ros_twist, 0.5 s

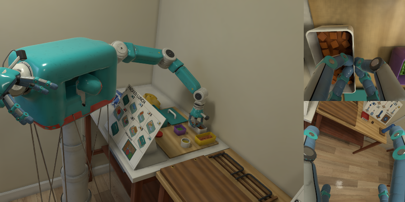R 317 -351 530, 57 52 -63, 65 -76 -5, 126, tips 0 -73 123, 72 0 123, 0 72 123, -72 0 123. L 405 589 51, -2 1 -100, 32 -95 -1, 2, tips 0 6 122, 10 0 122, 0 -9 122, -8 0 122. Base. Camera 891 -693 879, -48 75 -46, 82 57 9

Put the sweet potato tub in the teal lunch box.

right_twist: {linear: {x: 0.000, y: 0.000, z: 0.000}, angular: {x: 0.00, y: 0.00, z: 0.00}}
right_gripper: {position: 0.126}
right_thumb: {thumb_x: 0.000, thumb_y: 0.000, thumb_z: 0.000}
right_index: {index_x: 0.000, index_y: 0.000, index_z: 0.000}
right_middle: {middle_x: 0.000, middle_y: 0.000, middle_z: 0.000}
right_ring: {ring_x: 0.000, ring_y: 0.000, ring_z: 0.000}
left_twist: {linear: {x: -0.044, y: -0.010, z: 0.076}, angular: {x: 0.00, y: 0.00, z: 0.24}}
left_gripper: {position: 0.000}
left_thumb: {thumb_x: 0.000, thumb_y: 0.000, thumb_z: 0.000}
left_index: {index_x: 0.000, index_y: 0.000, index_z: 0.000}
left_middle: {middle_x: 0.000, middle_y: 0.000, middle_z: 0.000}
left_ring: {ring_x: 0.000, ring_y: 0.000, ring_z: 0.000}
cmd_vel: {linear: {x: 0.000, y: 0.000}, angular: {z: 0.000}}
